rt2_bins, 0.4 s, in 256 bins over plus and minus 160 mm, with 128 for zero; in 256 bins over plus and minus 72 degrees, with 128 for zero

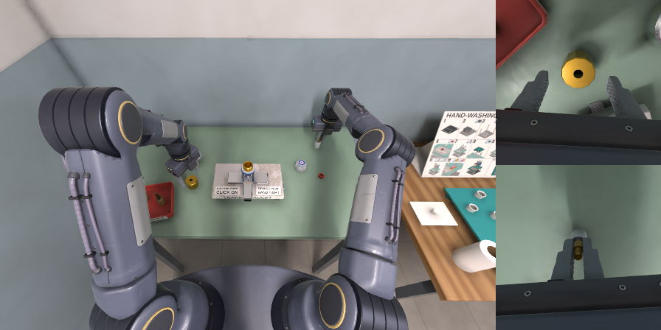R 694 -318 53, 12 0 -99, 0 -100 0, 10. L 487 218 62, 0 0 -100, 86 -51 0, 72. Base. Head 0 52. Camera 49 -1 693, 61 0 -79, 0 -100 0

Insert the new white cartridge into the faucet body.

0 121 138 149 128 128 128 255 128 128 128 128 128 128 88 128 128 128 128 128
